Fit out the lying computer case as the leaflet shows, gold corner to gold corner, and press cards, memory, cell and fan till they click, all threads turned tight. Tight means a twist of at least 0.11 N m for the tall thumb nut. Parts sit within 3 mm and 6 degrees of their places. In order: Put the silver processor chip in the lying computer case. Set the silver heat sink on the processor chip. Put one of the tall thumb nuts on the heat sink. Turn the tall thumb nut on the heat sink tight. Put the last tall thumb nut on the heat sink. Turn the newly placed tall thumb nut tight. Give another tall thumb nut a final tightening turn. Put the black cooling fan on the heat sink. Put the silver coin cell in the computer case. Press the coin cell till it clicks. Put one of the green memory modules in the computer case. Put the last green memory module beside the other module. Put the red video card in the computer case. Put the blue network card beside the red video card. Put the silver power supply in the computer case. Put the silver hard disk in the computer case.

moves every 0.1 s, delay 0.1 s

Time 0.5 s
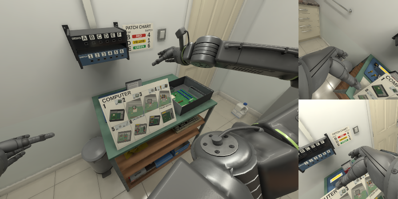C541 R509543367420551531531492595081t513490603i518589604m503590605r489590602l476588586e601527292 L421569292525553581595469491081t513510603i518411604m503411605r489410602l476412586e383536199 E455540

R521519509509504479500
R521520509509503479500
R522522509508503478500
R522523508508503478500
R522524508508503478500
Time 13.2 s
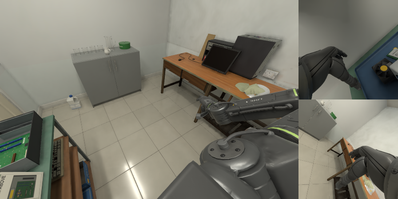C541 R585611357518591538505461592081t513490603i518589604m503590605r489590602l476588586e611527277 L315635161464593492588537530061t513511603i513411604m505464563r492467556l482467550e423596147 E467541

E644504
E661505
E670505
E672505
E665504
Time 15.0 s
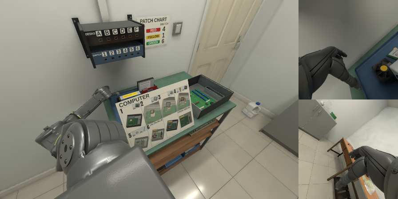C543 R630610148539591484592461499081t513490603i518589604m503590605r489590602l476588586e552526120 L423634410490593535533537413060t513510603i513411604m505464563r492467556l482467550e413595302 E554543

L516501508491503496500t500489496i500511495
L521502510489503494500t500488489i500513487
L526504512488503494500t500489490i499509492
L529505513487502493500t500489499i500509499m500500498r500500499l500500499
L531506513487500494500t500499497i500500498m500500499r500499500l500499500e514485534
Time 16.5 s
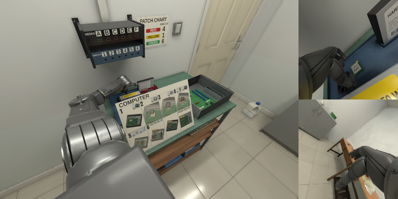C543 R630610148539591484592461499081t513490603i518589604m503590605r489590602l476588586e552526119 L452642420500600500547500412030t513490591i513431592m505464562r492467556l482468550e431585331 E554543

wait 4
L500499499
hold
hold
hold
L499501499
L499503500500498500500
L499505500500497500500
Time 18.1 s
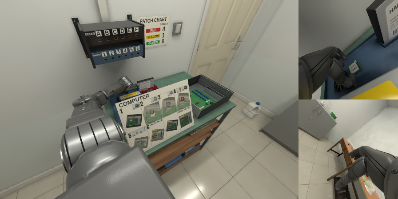C543 R630610148539591484592461499081t513490603i518589604m503590605r489590602l476588586e552527119 L452645420500600500551500414030t513490591i513431592m505464562r492467556l482468550e433586332 E554543

L500507499
L500507499
L499506499
L499506499
L500506500
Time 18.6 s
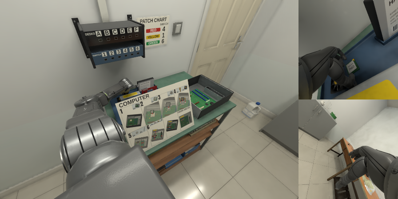C543 R630610148539591484592461499081t513490603i518589604m503590605r489590602l476588586e552527119 L452649420500600500551500414030t513490591i513431592m505464562r492467556l482468550e434588332 E554543

L500505500
L500504500
L499504499
L500504499
L500504499
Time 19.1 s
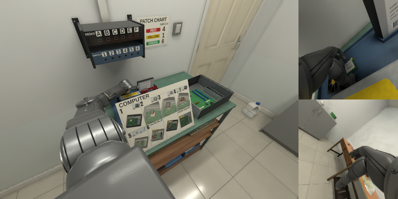C543 R630610148539591484592461499081t513490603i518589604m503590605r489590602l476588586e552527119 L452651420500600500551500414030t513490591i513431592m505464562r492467556l482468550e435589332 E554543

L500504499
L500499499
hold
hold
hold
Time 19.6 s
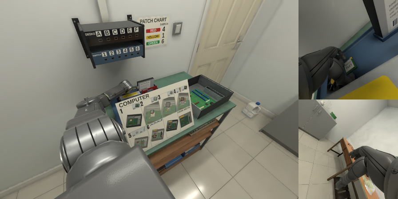C543 R630610148539591484592461499081t513490603i518589604m503590605r489590602l476588586e552527119 L452651420500600500551500414030t513490591i513431591m505464562r492467556l482468550e435589332 E554543

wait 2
Lt500498500i500503500
Lt501496500i501505500
Li501505500
Lt501495500i501505500
Li500505500
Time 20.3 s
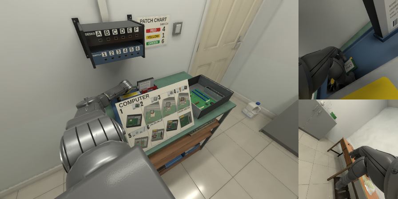C543 R630610148539591484592461499081t513490603i518589604m503590605r489590602l476588586e552527119 L452651420500600500551500414023t513486591i514437592m505464562r492467556l482468550e435589332 E554543

Li500505500
Lt500502500i500501500
L500501500t500499499i501503499m500500499r500500499
Lt500497499m501500497r500500498l501499498
Lt500496499i501505499r500500497
L499501499t500495499m500500497l501500498
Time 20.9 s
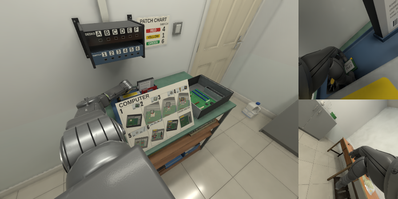C543 R630610148539591484592461499081t513490603i518589604m503590605r489590602l476588586e552527120 L452651420500600500551500414021t514485591i514439591m505464561r492467554l482467549e435589332 E554543

Lm500500497r500500498l500500498
Lr500500498l500500498
Li500506498m500500498
Lt500495499i500507498m500500498r500499498l500499498
hold
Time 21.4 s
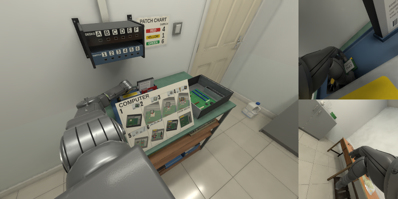C543 R630610148539591484592461499081t513490603i518589604m503590605r489590602l476588586e552527120 L452651420500600500551500414020t514484591i514439592m505464557r492467551l482467546e435589332 E554543

L500501500i501507498m500500498r500500498l500499498
Lm500500498r500499498
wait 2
L499498500m500499499r500499499l500499499
L499496500
L499492500
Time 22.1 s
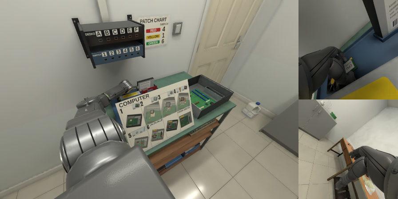C543 R630610148539591484592461499081t513490603i518589604m503590605r489590602l476588586e552527119 L452651420500600500551500414021t514484591i514439592m505463553r492465548l482465543e435589332 E554543

L500488500
L500479499501501501500
L500470500502503502500
L502461501505507504500
L504458501508512507500
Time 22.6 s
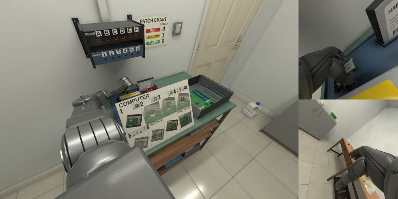C543 R630610148539591484592461499081t513490603i518589604m503590605r489590602l476588586e552527119 L452641421498600502548503413021t514484591i514440592m505463553r492464547l482465543e431585332 E554543

L508463500510516509500
L510471498510518509500
L513478496508519509500
L514482494507520509500
L516484493505521509500
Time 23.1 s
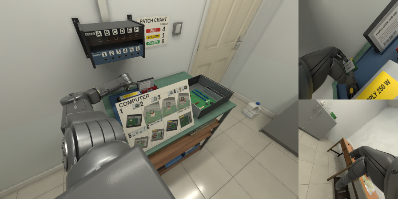C543 R630610148539591484592461499081t513490603i518589604m503590605r489590602l476588586e552527119 L456628421487598518522520405021t514484591i514440592m505463553r492464547l482465543e424580329 E554543

L517486491504521509500
L520485490503522509500e491493495
L522485488502522508500e491491496
L523485486500522507500
L524485485498522507500
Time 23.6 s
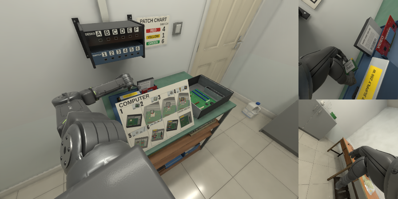C543 R630610148539591484592461499081t513490603i518589604m503590605r489590602l476588586e552526119 L465622417482595527488525404021t514484591i514440592m505463553r492464547l482465543e420577326 E554543

L526484483497522506500
L528483482496522505500
L529483481496522504500
L529482480495522504500
L531481478494522503500e500495502
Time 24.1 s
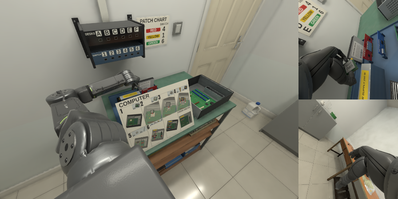C543 R630610148539591484592461499081t513490603i518589604m503590605r489590602l476588586e552526119 L477615409483595528455518412021t514484591i514440592m505463553r492464547l482465543e418574326 E554543

L532480477493522502500t500494498r499499499e503497504
L532480476492522500500e504494506
L532481476491522499500e504492507
L530484477492520498500
L525488480493516498500
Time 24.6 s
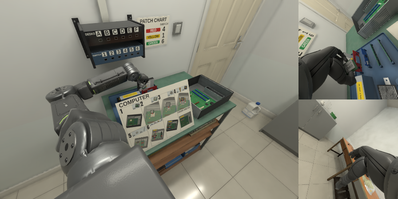C543 R630610148539591484592461499081t513490603i518589604m503590605r489590602l476588586e552527119 L491607399490597522429508430021t514484591i514439592m505463553r491464547l482465543e419571328 E554543

L516492487495510498500
hold
L502499498
hold
hold
hold
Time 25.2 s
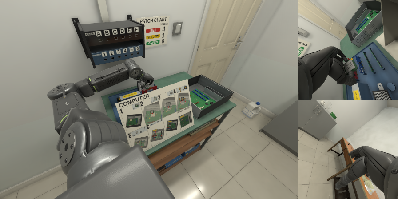C543 R630610148539591484592461499081t513490603i518589604m503590605r489590602l476588586e552527119 L495606395494598518423507436021t514484591i514439592m505463553r491464547l482465543e420570329 E554543

hold
R500498499 L499498500
R500494499e500494500 L499493500e500493500
R499486500e500486500 L499486499e500485500
R499478500e500478500 L500477499e500477500
R499472500e499473500 L500471499e501474501
R500468499e497470501 L500467499e501473501
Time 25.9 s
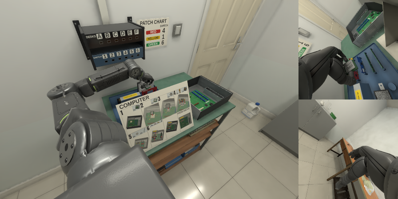C543 R630610148539591484592461499081t513490603i518589604m503590605r489590602l476588586e551525119 L495605395494598518423507436021t514484591i514439592m505463553r491464547l482465543e420569329 E554543

R500470499e498472500 L500470499e501474501
R500472499e499473500 L500472499e500474500
R499474499e500474500 L499473500e500473500
R500474500e501474500 L499474500e500473500
R500473500e500473500 L499473500e500473500
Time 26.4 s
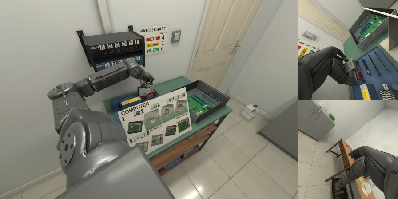C543 R630608148539591484592461499081t513490603i518589604m503590605r489590602l476588586e551524120 L495604395494598518423507436021t514484591i514439592m505463553r491464547l482465543e420569329 E554543

R500474500e501474500 L500474499e500474500
R499473499e500473500 L500473499e500474500
R499474499e500474500 L500474499e500473500
R499474499e500474500 L499473499e500473500
R500477499e502477500 L499477499e500474500
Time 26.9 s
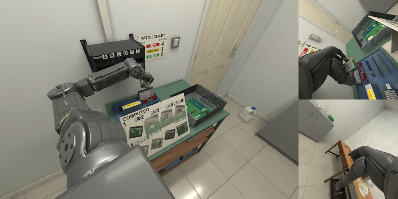C543 R630608148539591484592461499081t513490603i518589604m503590605r489590602l476588586e551524120 L495604395494598518423507436021t514484591i514439592m505463553r491464547l482465543e420569329 E554543

R500483499e504481499 L500482500e500477500
L500490500
R500497500
hold
hold
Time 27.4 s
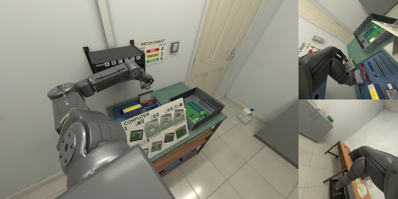C543 R630611148539591484592461499081t513490603i518589604m503590605r489590602l476588586e552527119 L495606395494598518423507436021t514484591i514439592m505463553r491464547l482465543e420570329 E554543

hold
hold
B504500499
B511500498
B520500497
B529499495
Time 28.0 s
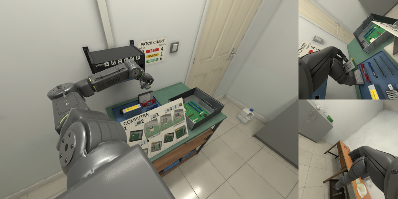C543 R630610149539591484592460499081t513490603i518589604m503590605r489590602l476588586e554527121 L496605396494598518423507436021t514484591i514439592m505463553r491464547l482465543e423570331 E554543

B537499493
B543499492
B549499492
B555498491
B560498489
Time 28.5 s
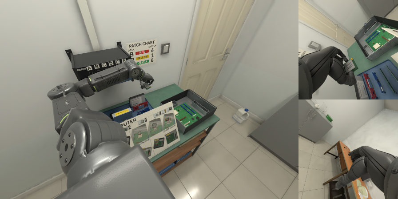C543 R630610148539591484592460499081t513490603i518589604m503590605r489590602l476588586e554527121 L495605395494598518423507436021t514484591i514439592m505463553r491464547l482465543e423570331 E554543

B563498488
B565499488
B567499488
B567498488
B566498488
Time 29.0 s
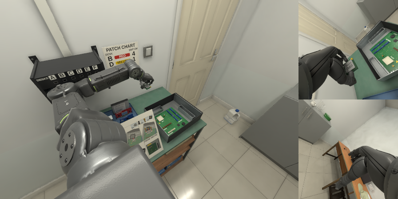C543 R630610148539591484592461499081t513490603i518589604m503590605r489590602l476588586e554527121 L495606395494598518423507436021t514484591i514439592m505463553r491464547l482465543e424570331 E554543

B564498489
B561498489
B557498490
B551499491
L498499498 B546499492
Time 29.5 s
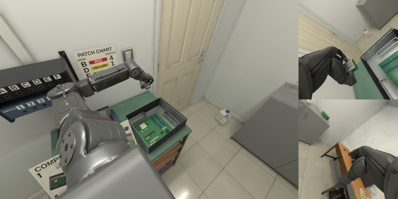C543 R630610148539591484592461499081t513490603i518589604m503590605r489590602l476588586e553527120 L495606395493598518423506436021t514484591i514439592m505463553r491464547l482465543e422570330 E554543

B539499493
B532499494
B523500496
B515500497
hold
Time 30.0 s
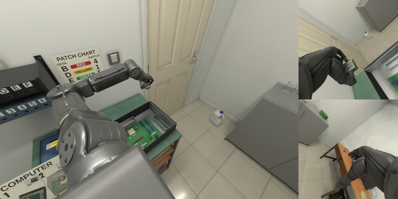C543 R629610148539591484592461499081t513490603i518589604m503590605r489590602l476588586e551526119 L495606395493598518423506436021t514484591i514439592m505463553r491464547l482465543e419571328 E554543

hold
hold
L502503498501504501500 B500500500
L507508497501508503500
L510515495501514506500
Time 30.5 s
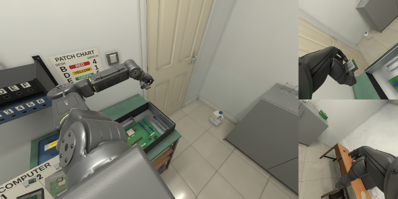C543 R630610149539591484592460499081t513490603i518589604m503590605r489590602l476588586e553527120 L496606395494598519422507438021t514484591i514439592m505463553r491464547l482465543e421570330 E554543

L509520492501518507500
L505524490501520507500
L502526488500521507500
L499527487499521506500
L498528486499522506500e501504500
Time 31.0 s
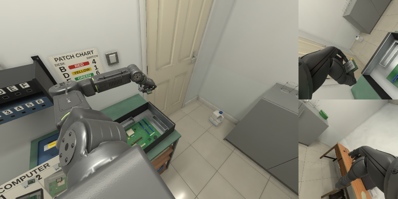C543 R630610148539591484592461499081t513490603i518589604m503590605r489590602l476588586e552527119 L498616392489597522408498462021t514484591i514439592m505463553r491464547l482465543e421568331 E554543

L496530485498522506500e501506499
L494531484497522506500e502506500
L491532483496522505500e501502500
L488533483496522505500
L486534482495521504500
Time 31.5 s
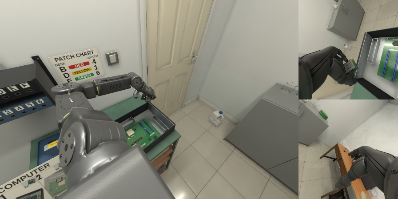C543 R630610148539591484592461499081t513490603i518589604m503590605r489590602l476588586e552527119 L496629385488597522401489494021t514484591i514439592m505463553r491464547l482465543e422570331 E554543

L484534481495521504500
L482535480494522503500
L480536480494522503500
L478537480494522502500e503506501
L476538479493522501500e503509500
